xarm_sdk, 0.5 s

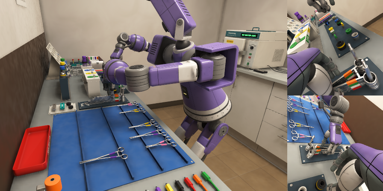R 298 -436 167, 0 0 -100, 71 70 0, 28, tips 15 25 125, 24 68 125, 6 68 125, -10 40 66. L 390 -270 49, -5 -1 -100, -2 100 -1, 31, tips 15 -24 125, 24 -70 126, 7 -71 126, -10 -40 66. Base. Camera 620 762 462, -37 -85 -37, -92 39 3
right.set_servo_cartesian([298.4, -436.4, 166.9, 179.9, 0.0, 134.7])
right.set_gripper_position(250)
right.move_thumb(14.8, 24.9, 124.5)
right.move_index(23.6, 68.4, 125.2)
right.move_middle(6.0, 67.8, 125.3)
right.move_ring(-10.0, 40.3, 66.0)
left.set_servo_cartesian([390.1, -270.2, 48.8, -179.2, -2.8, -179.1])
left.set_gripper_position(278)
left.move_thumb(14.8, -23.7, 124.9)
left.move_index(24.1, -69.6, 125.6)
left.move_middle(6.8, -70.5, 125.9)
left.move_ring(-9.8, -40.0, 65.9)
base.move(0.0, 0.0, 0.0)

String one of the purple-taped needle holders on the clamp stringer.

right.set_servo_cartesian([298.7, -436.4, 166.7, 179.9, 0.0, 134.7])
right.move_thumb(14.8, 24.7, 124.3)
right.move_index(23.7, 67.9, 125.4)
right.move_middle(6.0, 68.0, 125.4)
right.move_ring(-10.0, 40.3, 66.3)
left.set_servo_cartesian([379.5, -201.0, 69.8, -179.4, -2.5, -179.4])
left.set_gripper_position(277)
left.move_thumb(14.7, -23.9, 124.9)
left.move_index(24.0, -69.6, 125.6)
left.move_middle(6.7, -70.6, 125.8)
left.move_ring(-9.8, -40.0, 66.1)
base.move(0.0, 0.1, 0.0)
